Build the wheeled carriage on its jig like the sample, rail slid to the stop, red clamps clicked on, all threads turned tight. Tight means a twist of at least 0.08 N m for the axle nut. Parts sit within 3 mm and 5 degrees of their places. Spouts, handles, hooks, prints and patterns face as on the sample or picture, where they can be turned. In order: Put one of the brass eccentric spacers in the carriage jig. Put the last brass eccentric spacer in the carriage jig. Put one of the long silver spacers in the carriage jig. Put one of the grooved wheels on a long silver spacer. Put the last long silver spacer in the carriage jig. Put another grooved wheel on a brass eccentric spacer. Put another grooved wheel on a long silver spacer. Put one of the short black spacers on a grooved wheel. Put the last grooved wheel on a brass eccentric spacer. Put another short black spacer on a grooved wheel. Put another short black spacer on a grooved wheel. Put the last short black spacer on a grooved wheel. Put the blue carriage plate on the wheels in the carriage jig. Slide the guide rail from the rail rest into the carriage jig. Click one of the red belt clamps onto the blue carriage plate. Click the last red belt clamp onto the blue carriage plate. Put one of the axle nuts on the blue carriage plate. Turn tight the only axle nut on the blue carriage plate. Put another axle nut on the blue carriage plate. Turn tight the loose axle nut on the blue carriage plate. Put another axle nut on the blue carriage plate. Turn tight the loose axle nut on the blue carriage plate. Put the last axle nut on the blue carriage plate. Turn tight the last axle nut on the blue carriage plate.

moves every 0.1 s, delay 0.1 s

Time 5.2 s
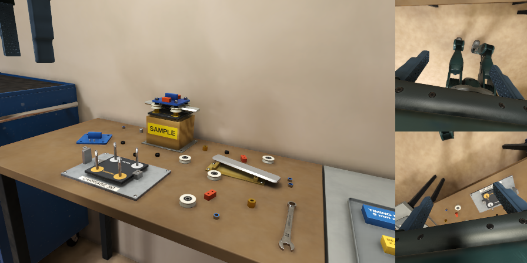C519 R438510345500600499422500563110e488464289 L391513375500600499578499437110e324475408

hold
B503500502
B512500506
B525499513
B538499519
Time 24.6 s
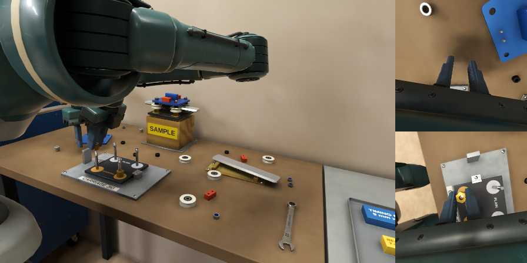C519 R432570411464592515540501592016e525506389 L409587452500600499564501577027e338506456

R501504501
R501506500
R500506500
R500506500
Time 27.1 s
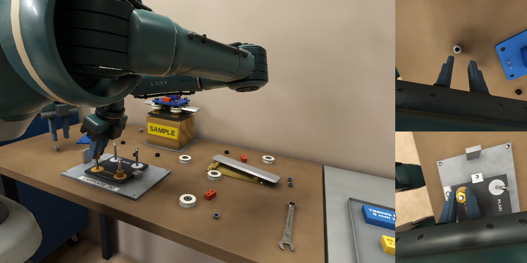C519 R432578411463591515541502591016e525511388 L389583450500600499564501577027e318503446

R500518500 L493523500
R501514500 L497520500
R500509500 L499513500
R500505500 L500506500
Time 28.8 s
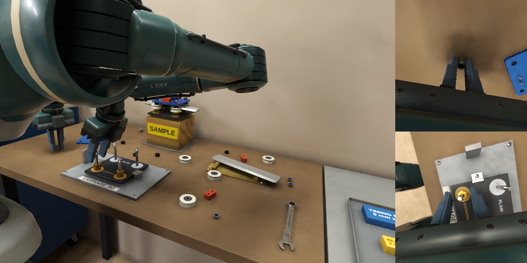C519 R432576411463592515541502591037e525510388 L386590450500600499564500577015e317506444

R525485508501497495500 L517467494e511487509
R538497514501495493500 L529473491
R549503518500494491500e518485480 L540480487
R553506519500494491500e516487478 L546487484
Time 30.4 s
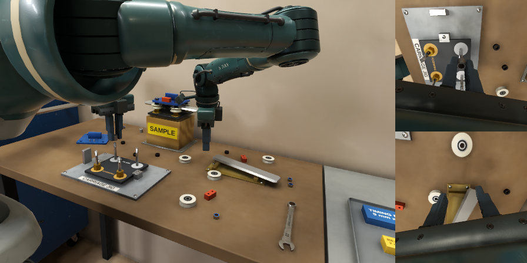C519 R512575436508599508507492599051e539495368 L442571428500600499563501577015e375502460

R553504520498495490500
R553503519498495490500
R554503519498495489500
R553503519498495489500
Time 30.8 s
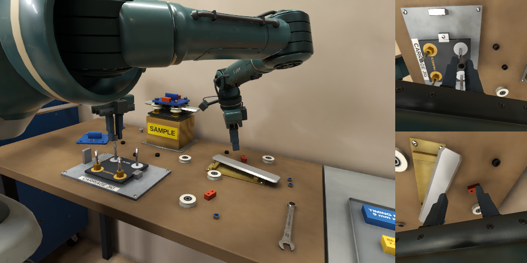C519 R535577444522597505499495600051e537497371 L442571428500600499563501577015e375502460

R552505519498495490500
R545511517499496491500
R536519512499497492500
R523521508499498495500
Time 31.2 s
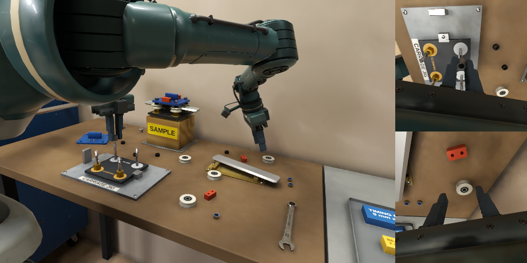C519 R557580450535594504491499600051e533501378 L442571428500600499563501577015e375502460

R512520504500499498500
R504512502
hold
R500500501
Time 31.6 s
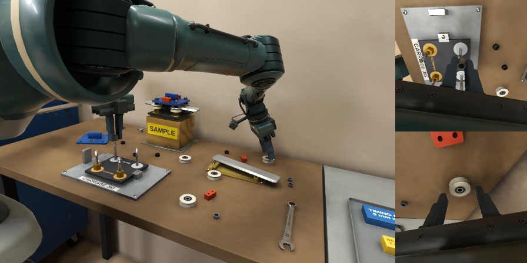C519 R564588452539592503490501599051e530507382 L442571428500600499564501577015e375502460

hold
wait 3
L500501499
L499503499
L499505499
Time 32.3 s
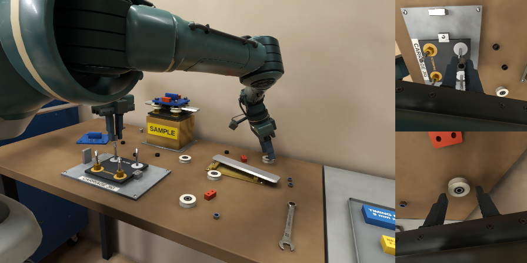C519 R564588452539592504490500599051e530507382 L442571428500600499563501577015e375502460

L500505499
L500506500
L500506500
L500506500
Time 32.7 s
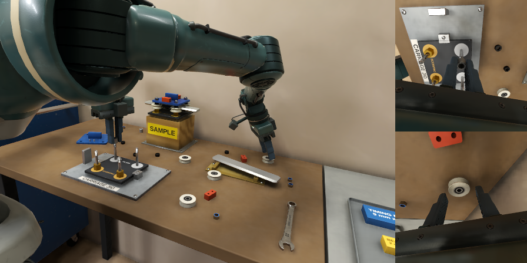C519 R564588452539592504490500599051e530507382 L442574428500600499564501577015e375503460

L500506500
L500506500
L500506500
L500504500
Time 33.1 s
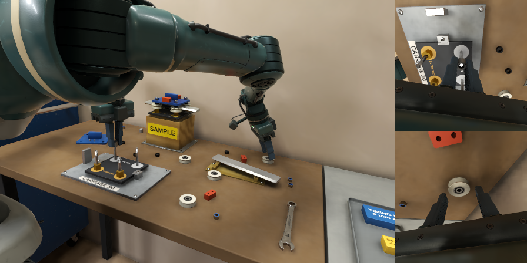C519 R564588452539592504490500599051e530507382 L442576428500600499564501577015e375505460

hold
hold
L500508500
R500501500 L500515500
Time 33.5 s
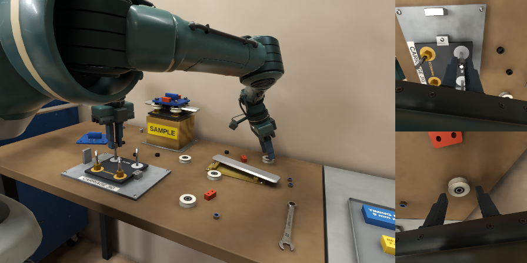C519 R564588452539592504490500599051e530507382 L442577428500600499564501577015e375505460

R501505499 L500519500
R503510498 L500519500
R504511498 L500515500
R503509500 L500509500
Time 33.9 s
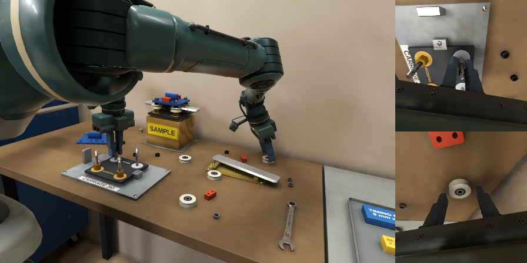C519 R564590452539592504490501599051e530508382 L442584428500600499564501577015e376510459

R502504501 L500504500
hold
hold
R500500500500500500460 L500500500500500500510
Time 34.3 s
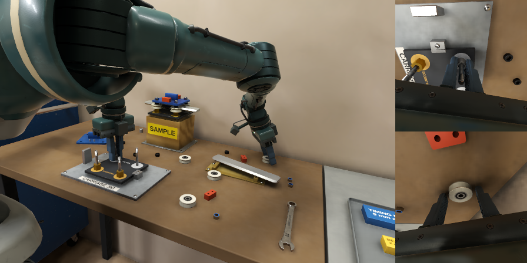C519 R565592452539592504490500599051e529510383 L442587428500600499564500577015e376511459

R500500500500500500460 L500500500500500500508
R500500500500500500460
R500500500500500500490
R500500500500500500490
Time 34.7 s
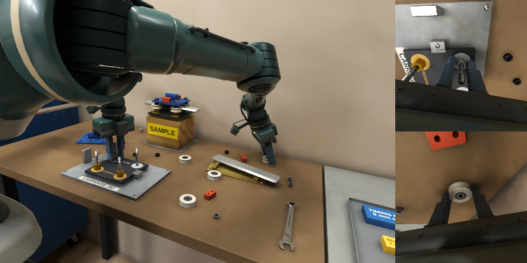C519 R565593452539592504490500599039e529510383 L442587428500600500564500577023e376511459

R500500500500500500490
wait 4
R495490499 L500489500
R488479498 L500476500500500500504
R478470496e510474491 L500465501
R467469493e509472490 L499462504500498500500e494476503
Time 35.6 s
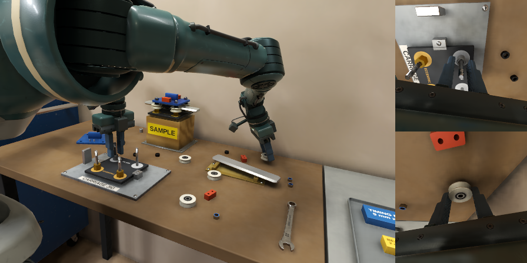C519 R563588452539592504489500599039e531506381 L442582428500600499564500577025e375508459

R458476490e507477491 L499471513500496498500
R452485488499500501500e503483496 L499484524501493496500
R449492488 L497497538501489495500
R448495488 L496504548500487494500
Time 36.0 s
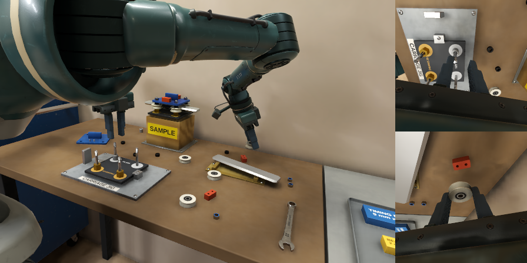C519 R546578448539592504489500599039e534496378 L442570433503600500559498581027e371501460

R448496488 L496507553500486492500
R447496488 L496507554500485492500
R447495488 L496507554499485492500
R448495488 L496507554499486492500
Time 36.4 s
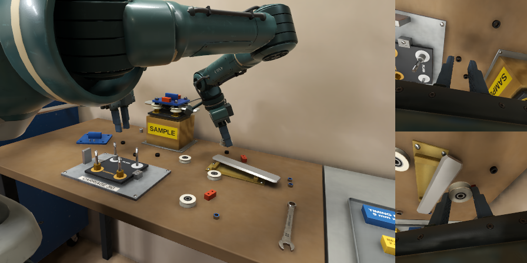C519 R524576444538592504489500599039e532493379 L441572455513599501541494591027e360504461

R448495488 L496507554499486492500
R448495488 L496506554498485492500
R448495488 L496506554498485492500
R448496488e478497521 L496506554498486492500
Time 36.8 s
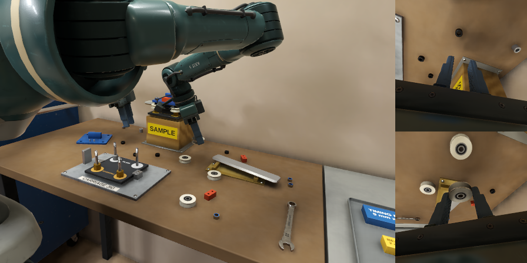C519 R501573440538592504489500599039e527492386 L441575478524597502519493598027e355508460

R448496487e475498522 L497506553497487492500
R449495488e474498521 L497508550497487492500
R448495488 L501512541497489493500
R448495488 L505518528498491495500
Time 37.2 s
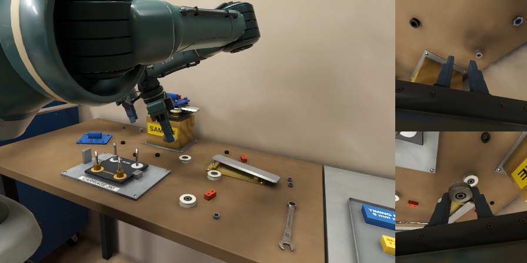C519 R479571435538592504489500599039e517491396 L440578501534594503498497600027e358512460

R448495488 L508520515499495497500
R449496488 L509519506
R452496489 L506512501
R457498489
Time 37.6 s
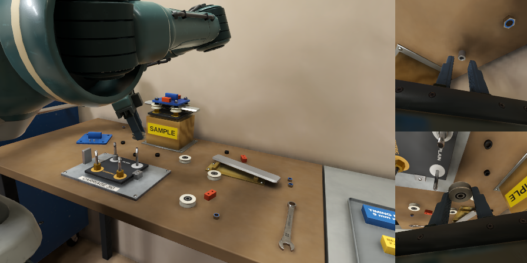C519 R457569431538592504489500599039e503492405 L443586509539592504490500599027e366518459

R469504492
R482509496
R493508499
R498503500
